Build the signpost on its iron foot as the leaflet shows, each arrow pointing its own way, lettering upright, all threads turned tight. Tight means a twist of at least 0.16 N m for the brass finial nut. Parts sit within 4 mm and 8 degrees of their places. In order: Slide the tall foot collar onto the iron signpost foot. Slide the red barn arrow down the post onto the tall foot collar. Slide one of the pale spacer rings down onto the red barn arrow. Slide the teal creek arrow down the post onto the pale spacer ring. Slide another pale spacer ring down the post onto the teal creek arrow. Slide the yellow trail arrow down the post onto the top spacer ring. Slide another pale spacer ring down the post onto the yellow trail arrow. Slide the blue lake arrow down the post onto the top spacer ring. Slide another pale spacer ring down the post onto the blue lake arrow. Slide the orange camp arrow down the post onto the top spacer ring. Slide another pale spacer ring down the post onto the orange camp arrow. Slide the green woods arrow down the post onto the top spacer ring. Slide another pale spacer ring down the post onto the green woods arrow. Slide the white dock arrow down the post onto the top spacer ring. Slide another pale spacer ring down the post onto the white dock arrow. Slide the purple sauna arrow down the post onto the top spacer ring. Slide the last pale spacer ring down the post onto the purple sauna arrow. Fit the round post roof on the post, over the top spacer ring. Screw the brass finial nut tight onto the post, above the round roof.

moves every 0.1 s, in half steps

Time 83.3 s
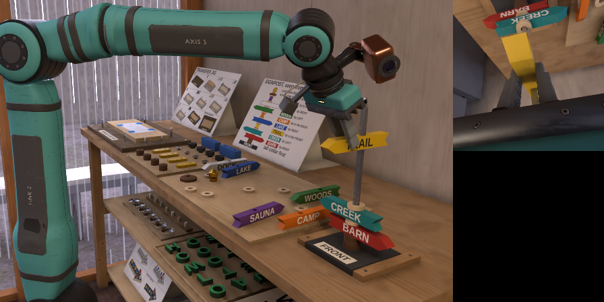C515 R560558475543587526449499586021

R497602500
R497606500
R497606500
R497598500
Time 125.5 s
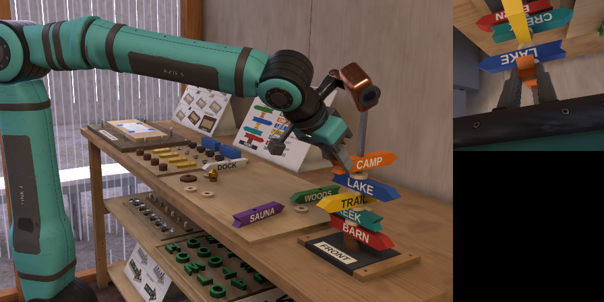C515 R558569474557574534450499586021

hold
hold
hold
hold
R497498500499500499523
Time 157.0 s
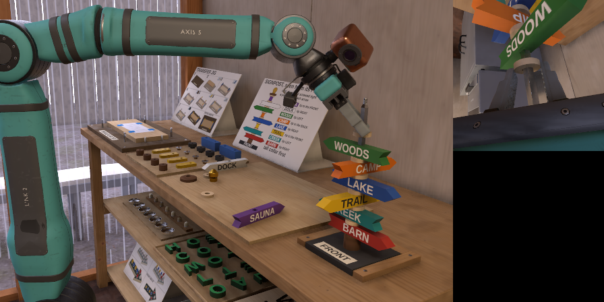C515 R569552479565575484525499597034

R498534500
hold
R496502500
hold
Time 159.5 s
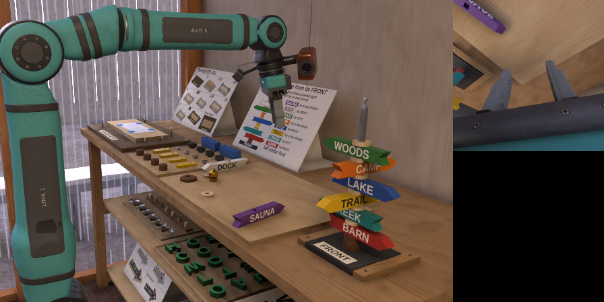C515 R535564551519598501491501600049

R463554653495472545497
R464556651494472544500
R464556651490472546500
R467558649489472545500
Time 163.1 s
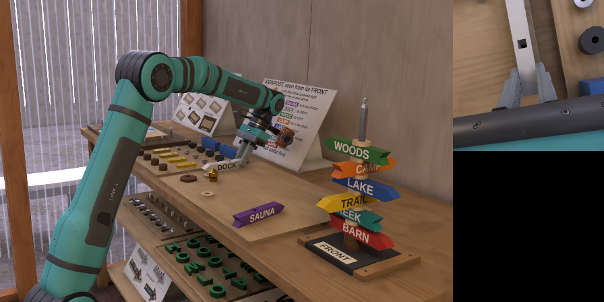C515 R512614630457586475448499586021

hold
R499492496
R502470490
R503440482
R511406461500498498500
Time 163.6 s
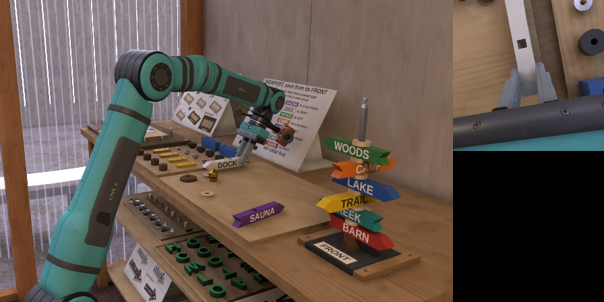C515 R512611629457587475448499586021

R519384438500494498500
R528374413501486496500
R533374398503478494500
R538382389505468493500
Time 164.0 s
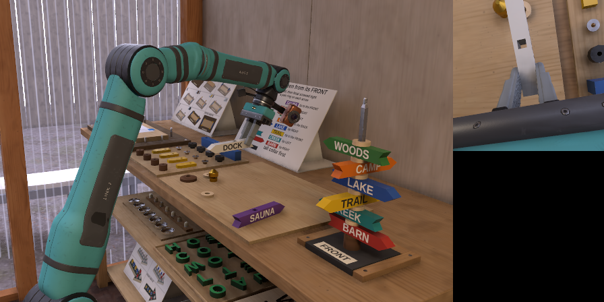C515 R516592617460588473443500582021

R541390384506460491500
R542396381508452492500
R543400379509450490500
R543404377508448490500
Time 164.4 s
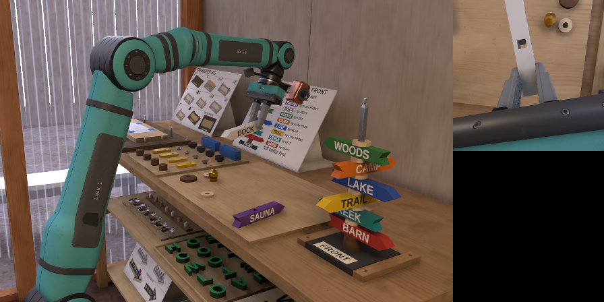C515 R522576601470590470428499569021

R545406376508448492500
R544408375505446494500
R546410374505446496500
R545412371502448497500
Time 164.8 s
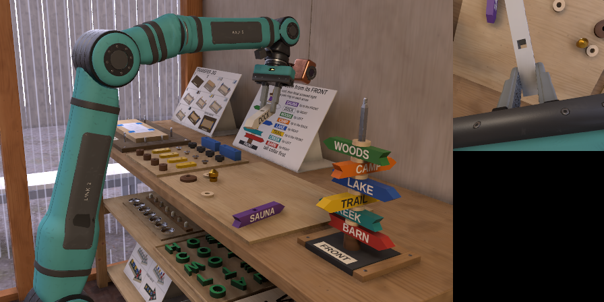C515 R529561580483593467411499545021

R546414369501448498500
R547416367499448499500
R546418366497446500500
R546422365494446500500
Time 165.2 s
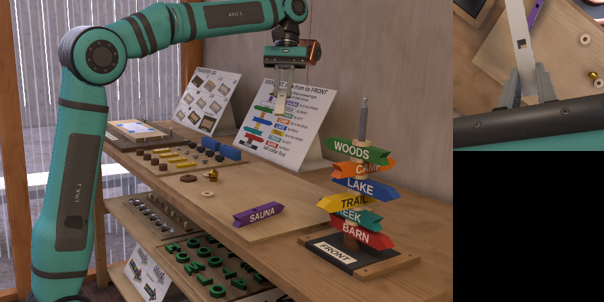C515 R538545556495593465401500513021

R547426363490448500500
R548428362487448498500
R550430360488448497500
R549436359486448497500
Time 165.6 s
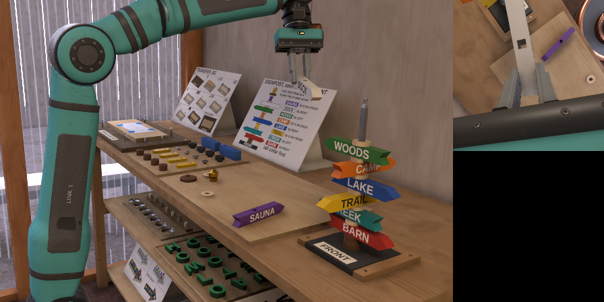C515 R545535537505592461401500487021

R551440357486450496500
R552450354485454495500
R553460350487460493500
R551480349490468494500
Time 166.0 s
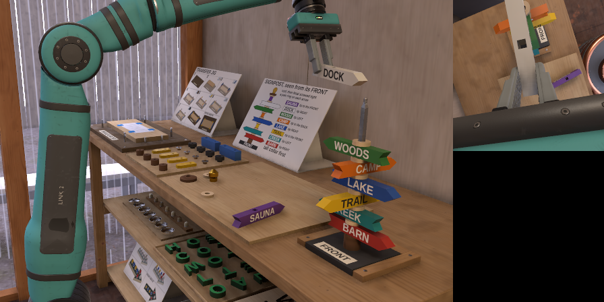C515 R555525510519589458409499458021

R547498356492478496500
R539522379494488497500
R532534408496494497500
R517530444
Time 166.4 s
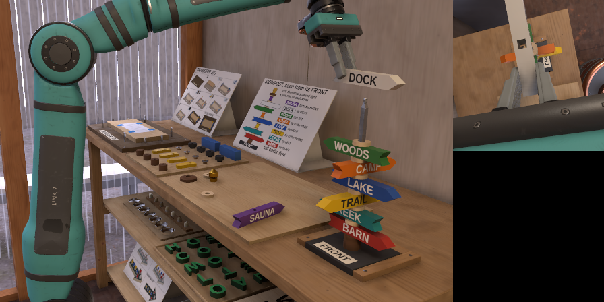C515 R562527489525587457414500449021

R507516473
hold
hold
hold
hold
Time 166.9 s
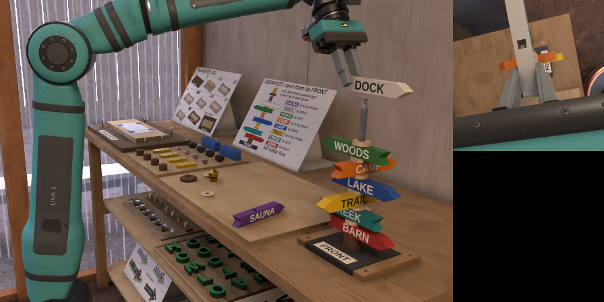C515 R563530486525587457414500449021

hold
R495496503
hold
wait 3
R496506501502500500500
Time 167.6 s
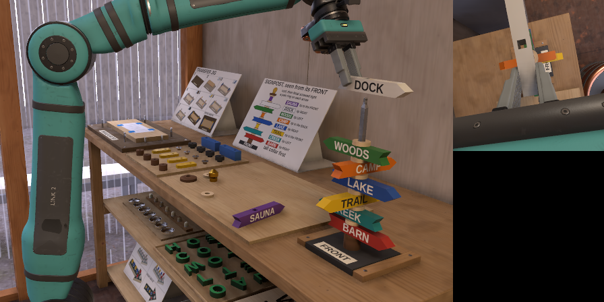C515 R563529486525587457414500449021

R496514501
R496524499
R496530499502500500500
R496536499
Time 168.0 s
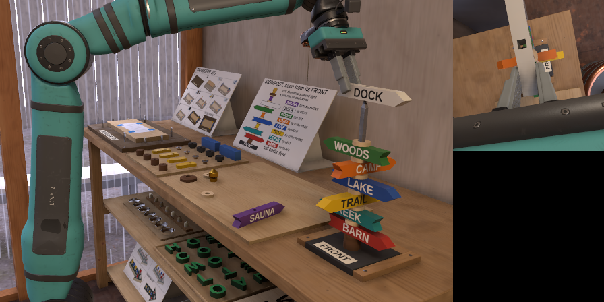C515 R563534486525587458414500449021

R496540501
R496548501
R496554501
R496564499
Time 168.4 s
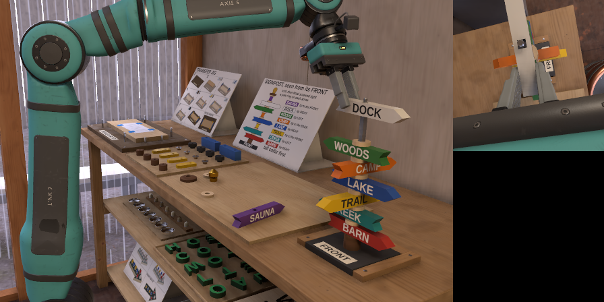C515 R563542486526587458414501448021

R496568499500502500500
R496564499
R496554499
R494534499
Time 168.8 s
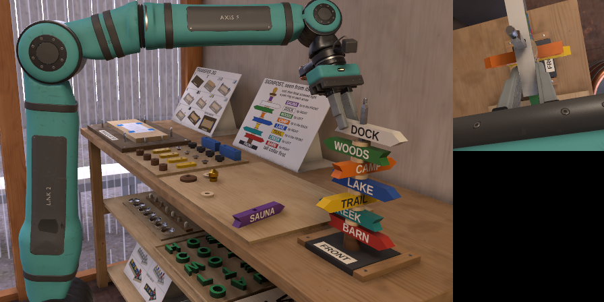C515 R563553486526587458414501449021

hold
hold
hold
R496498499502502500523
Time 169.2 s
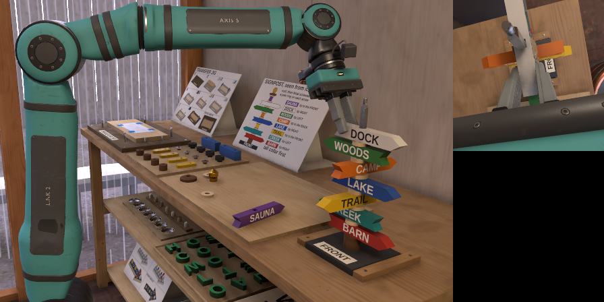C515 R563554486526587458414501448021

hold
hold
hold
R493498507
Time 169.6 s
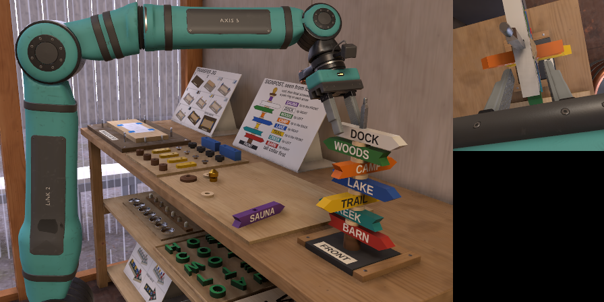C515 R563554486525587459414501449044

R478496532498500500500
R459496566498500502500
R435506600505506505500
R417522619515514509500
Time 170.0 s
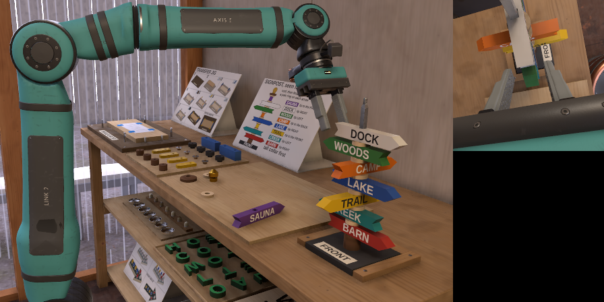C515 R556554497524588459413500450044

R406538620528528513500
R402546616538538517500
R402550607549546518500
R403552601553548519504
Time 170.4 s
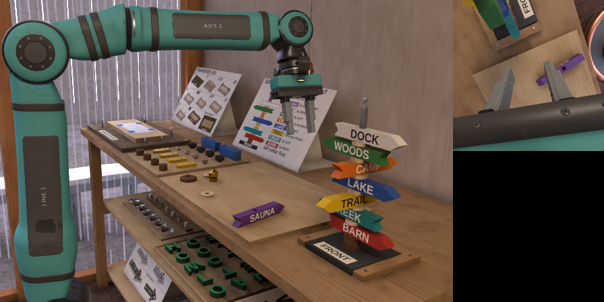C515 R541562516509596474405501470044

R403552594555550515500
R404554590557552510507
R403554585559552506500
R403556582558552500505
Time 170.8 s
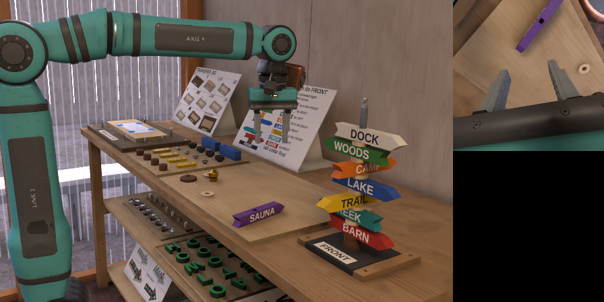C515 R526572530501600504400501498060

R403556577558552498500
R402556572557552493500
R405556568557550490500
R404558562555550485500
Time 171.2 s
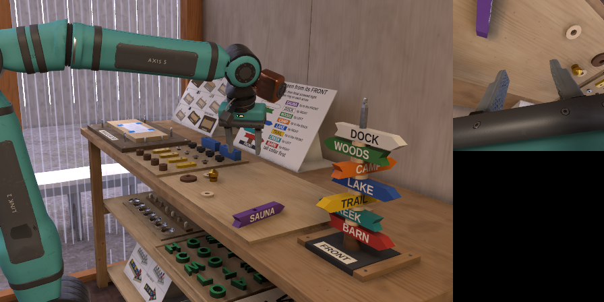C515 R510581542510594534404501527060

R406560555553550481500
R404564549551550478500
R401574545544544479500
R402582539534534481500
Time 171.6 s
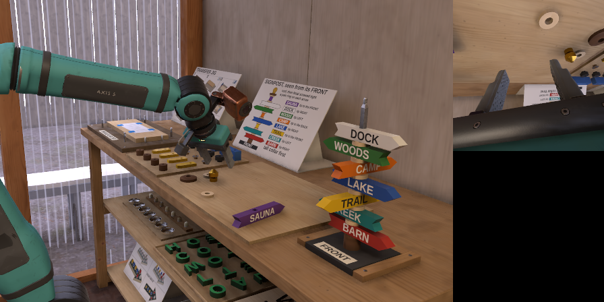C515 R494592551532580551415500552060

R419586533522522487500
R443578525
R470554517
R486528509
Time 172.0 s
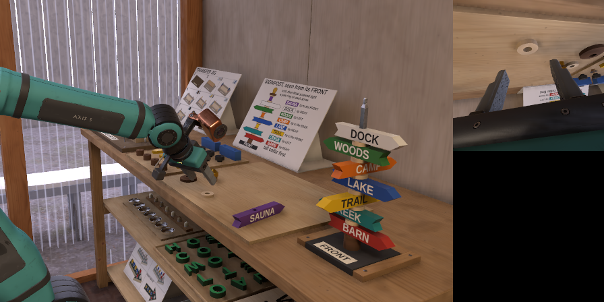C515 R485604555539574554419501558060

hold
hold
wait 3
R502500499
hold
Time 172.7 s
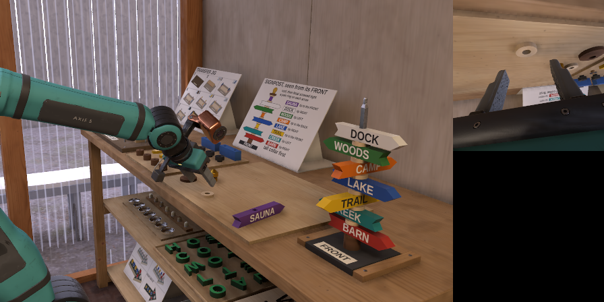C515 R485605555539574554419500558060

hold
hold
hold
R508520510
R516542522
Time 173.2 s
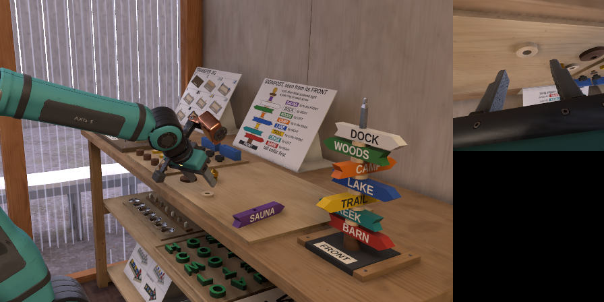C515 R486606556539574554419500558060

R521556528
R520552527
R513534517
R505516509
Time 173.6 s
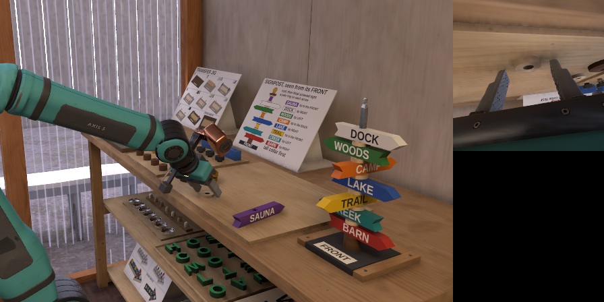C515 R489614560539574554419500558060

hold
hold
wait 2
R499498498500500500460
R499498498500500500460
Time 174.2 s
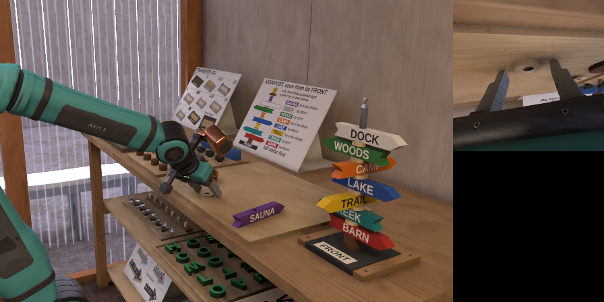C515 R489615560539574554419500558058

R499498498500500500460
R498498501500500500464
R500494500
R503470497
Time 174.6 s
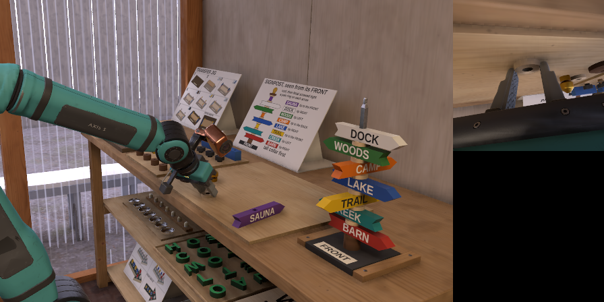C515 R489615560539575554419500558032

R509440490
R525402474500506500500
R542378459500514500500
R559370442500530500500
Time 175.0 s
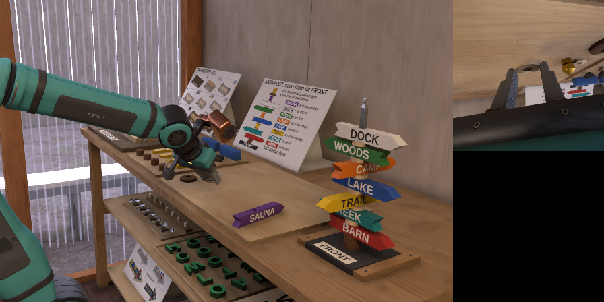C515 R492602557540575553420500560032

R572374431500546500500
R577384425499560498500
R579394422499568498500
R580402420499574498500
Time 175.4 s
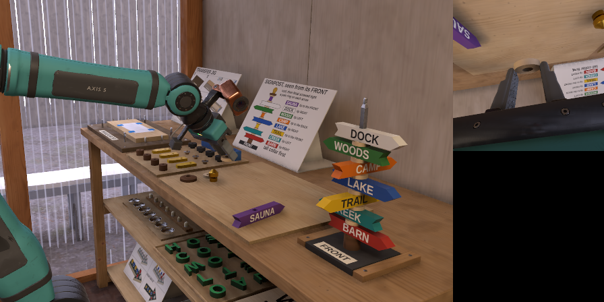C515 R504583546553575540440500580032

R581406418499576498500
R582410418499576499500
R581412414498576499500
R582414413498576499500
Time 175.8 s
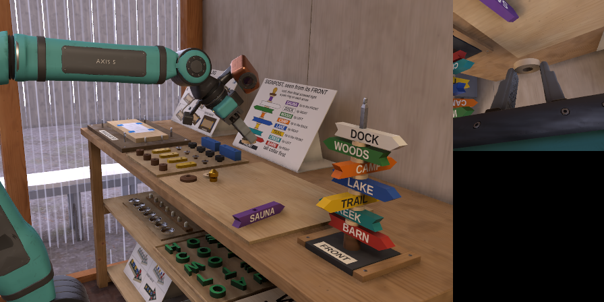C515 R516570534564575518473499596032

R580416412498576499500
R580418412498576499500
R579420411499576498500
R580422409498576498500
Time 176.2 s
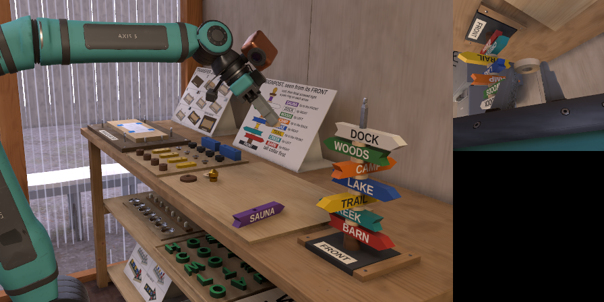C515 R529556520565575490515499599032

R579426408498576498500
R579428410498576500500
R578430409498574500500
R580430406498572500500
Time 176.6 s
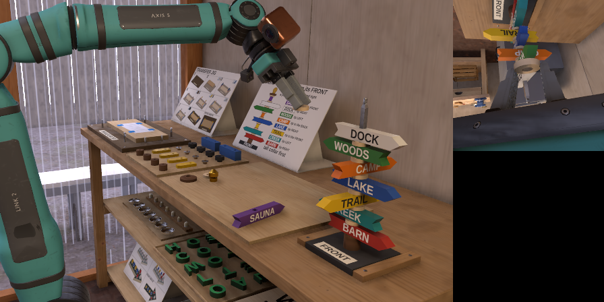C515 R544542503554575461559499581032

R584434404498568501500
R592438400497558499500
R596448400497546499500
R589466408497528500500
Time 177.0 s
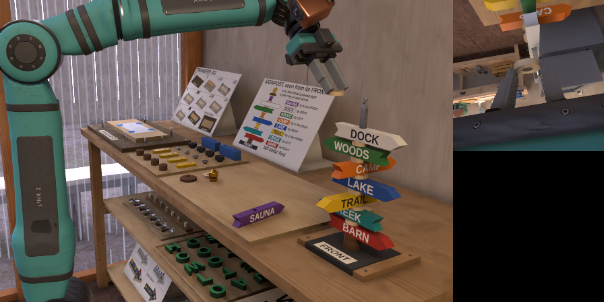C515 R558532487537575445583500556032

R574484423
R547494451
hold
R506498494499500499500
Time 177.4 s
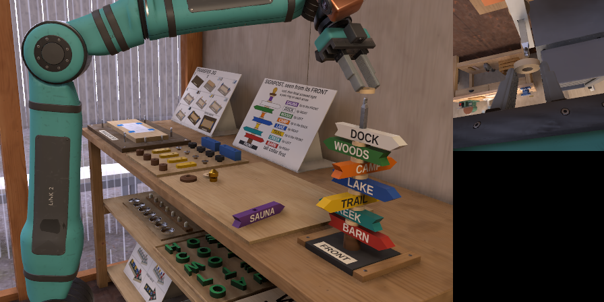C515 R568530477534575443586500551032

hold
hold
R499506501
R499514501497500500500
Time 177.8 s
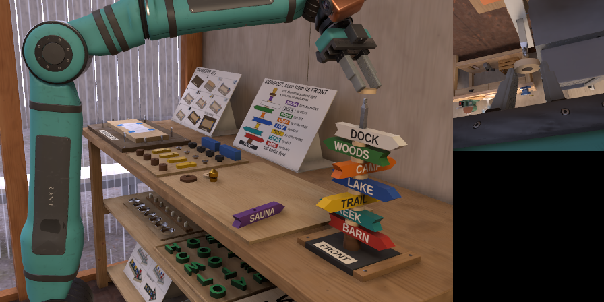C515 R568531477534574442586500551032

R499526501
R497532500
R496536501
R496540501
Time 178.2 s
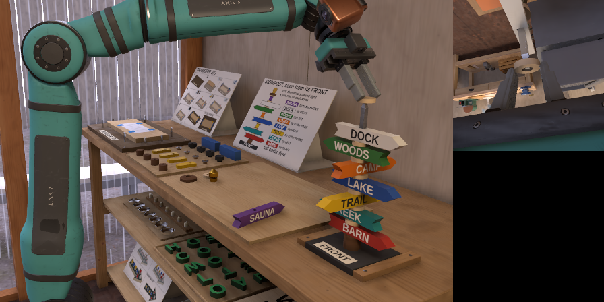C515 R569536477534574441586501551032

R496546501
R497554500
R499556499
R497550497
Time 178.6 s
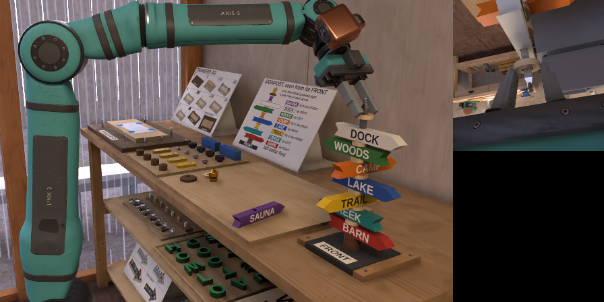C515 R568544478534574442586501551032

R497532497
hold
hold
hold
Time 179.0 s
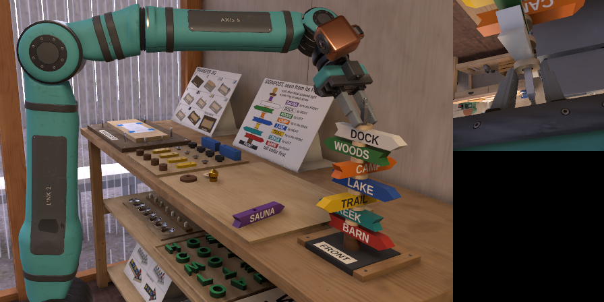C515 R568548478534574442586501551032

R497500497500500500526
hold
hold
hold
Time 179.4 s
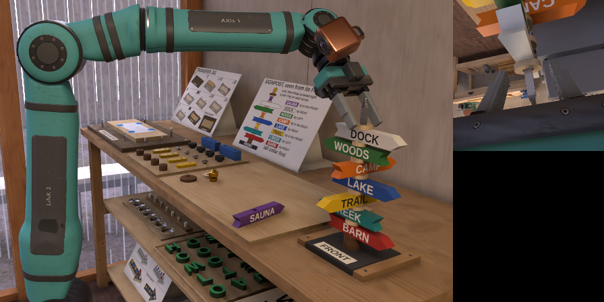C515 R569549477534574442586501551058

R489486517
R473468544501500499500
R453466577503508500500
R431484604506522500500
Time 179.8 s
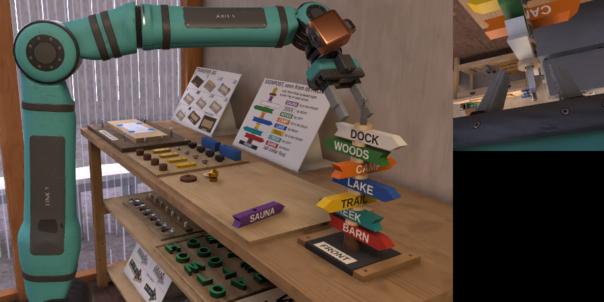C515 R564545485533574442587500550058

R422518612507540501500
R422548606509558503500
R427570595510568504497
R433582585512576504500
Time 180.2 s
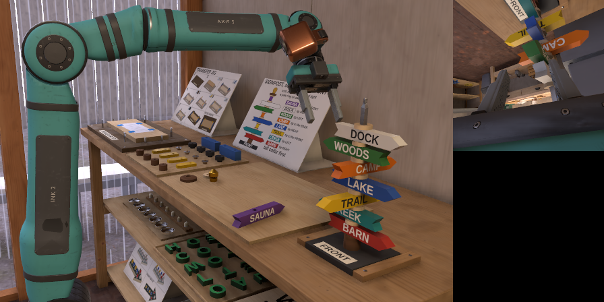C515 R553551500518576438597499526056

R436590578514578504493
R440596573514578503500
R440602570515578501497
R444606566515578500500
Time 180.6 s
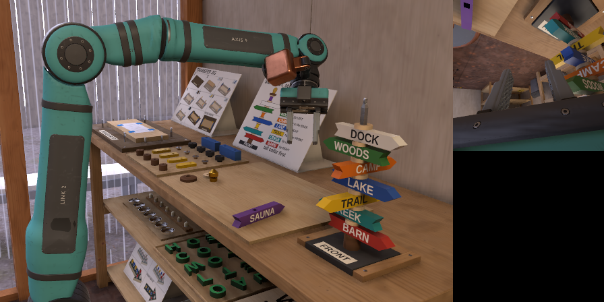C515 R542568514488581443597498477046

R446608563514578498500
R449610560514578497500
R451616555512574497500
R453624550510566496500
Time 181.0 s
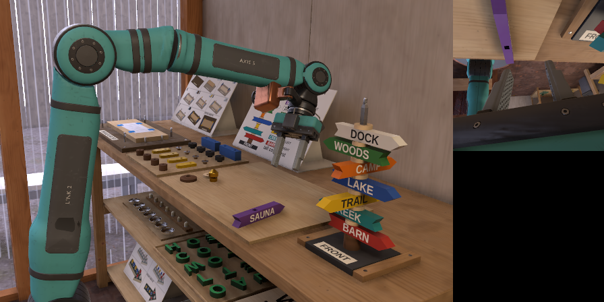C515 R534587523469585458579499439046

R456624538508550498500
R462614524506530498500
R472584510
R482548504
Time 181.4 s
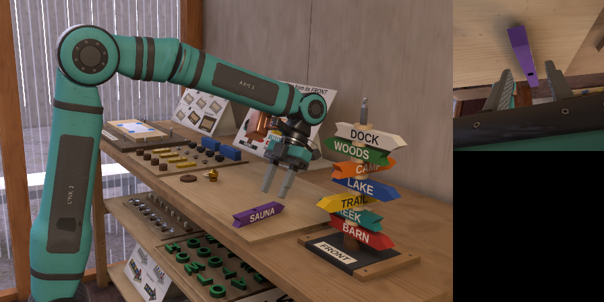C515 R529604527463586466567499426046

R492518502502502499500
hold
hold
hold
R489516492
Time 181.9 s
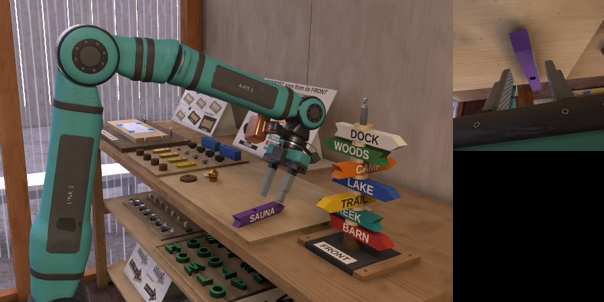C515 R528606527463587467567500426046

R479534486
R475546482
R477540483
R485526488
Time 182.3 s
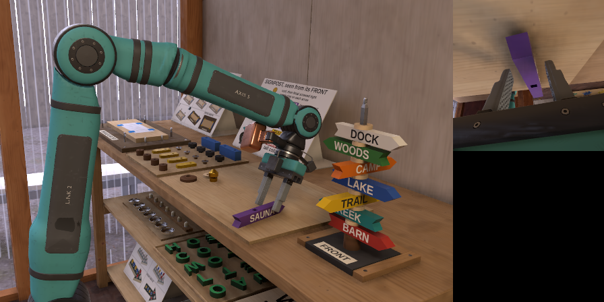C515 R525613525463587467567500426046

hold
hold
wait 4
R496496500
hold
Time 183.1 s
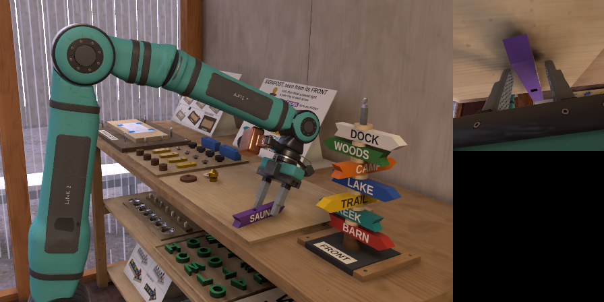C515 R525614524463587467567500426046

hold
R497498499501500502460
R498498501501500502460
R500498500500500500464
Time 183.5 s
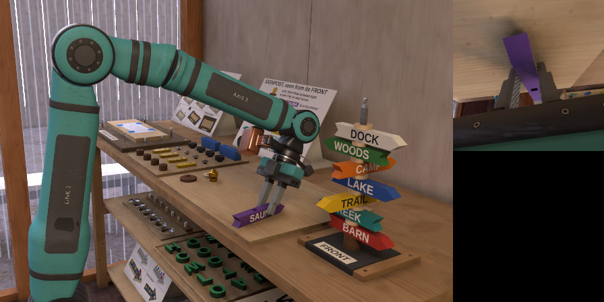C515 R524614524463587467567500426021

hold
R496484497
R494458494502500499500
R488422481502494499500
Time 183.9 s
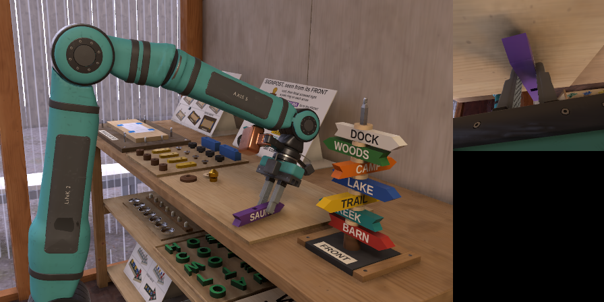C515 R524612524463587467567500426021

R480392467502486499500
R476380454500468500500
R477384449500450500500
R483400448498434501500
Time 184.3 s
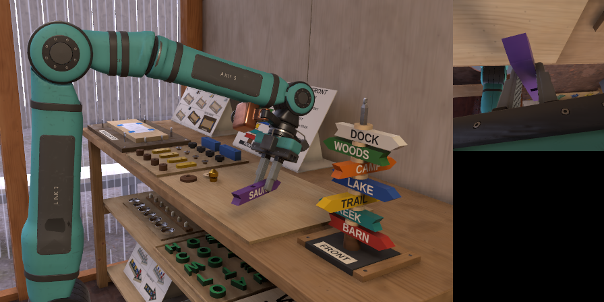C515 R521595518468587463577501436021

R489412451497426499500
R492422454498422499500
R496426456498422498500
R497430456498420500500
